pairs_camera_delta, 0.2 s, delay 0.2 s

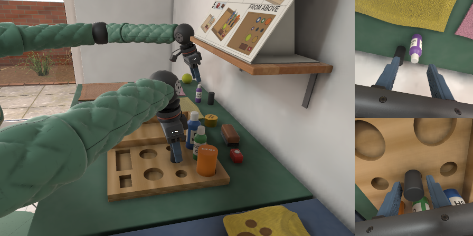R -3 102 723, 16 86 48, -25 -44 86, 44. L 91 -191 1158, 29 82 49, -25 -43 87, 49. Base. Camera 460, 4 -90 -44

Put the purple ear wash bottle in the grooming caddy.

R: position x=-9 y=-32 z=-23 rotation rx=+0.0 ry=+0.4 rz=+0.2 | L: position x=+0 y=+0 z=+0 rotation rx=-0.1 ry=+0.0 rz=+0.0 | base forward=+0 left=+0 turn_left=+0.0
